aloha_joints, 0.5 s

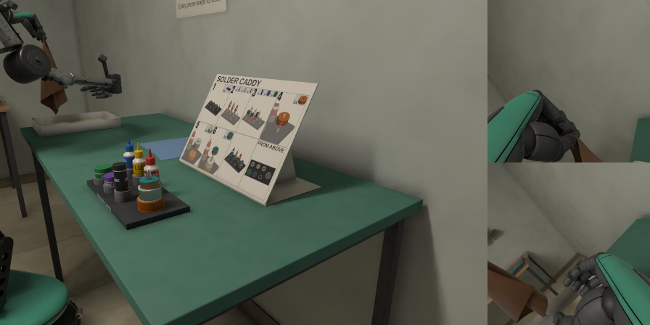R joints 9 19 5 69 100 -64 -14, 492 -195 183, -3 97 -25, 100 3 1, 38, tips 15 21 124, 21 74 125, 4 75 125, -13 73 122, -28 76 109. L joints 67 37 -82 122 0 -75 91, 506 0 388, 56 -21 -80, -82 -1 -57, 0, tips 11 -43 124, 21 -49 125, 4 -50 127, -12 -47 122, -28 -49 109. Torso joints 458. Base. Camera -794 -1180 334, 93 22 -30, 24 -97 0
[1.168, 0.651, -1.432, 2.123, 0.005, -1.311, 1.595, 0.00, 0.011, -0.043, 0.124, 0.021, -0.049, 0.125, 0.004, -0.050, 0.127, -0.012, -0.047, 0.122, -0.028, -0.049, 0.109, 0.158, 0.328, 0.094, 1.207, 1.747, -1.122, -0.251, 0.39, 0.015, 0.021, 0.124, 0.021, 0.074, 0.125, 0.004, 0.075, 0.125, -0.013, 0.073, 0.122, -0.028, 0.076, 0.109, 0.458, 0.000, 0.000, 0.000]

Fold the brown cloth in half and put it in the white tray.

[1.179, 0.738, -1.424, 2.129, 0.067, -1.076, 1.526, 0.00, 0.019, -0.076, 0.106, 0.019, -0.029, 0.115, 0.005, -0.037, 0.119, -0.012, -0.047, 0.122, -0.028, -0.050, 0.109, 0.343, 0.324, -0.009, 1.037, 1.727, -1.256, -0.288, 0.37, 0.015, 0.022, 0.124, 0.021, 0.072, 0.125, 0.004, 0.073, 0.125, -0.013, 0.073, 0.122, -0.028, 0.075, 0.109, 0.458, 0.000, 0.000, 0.000]
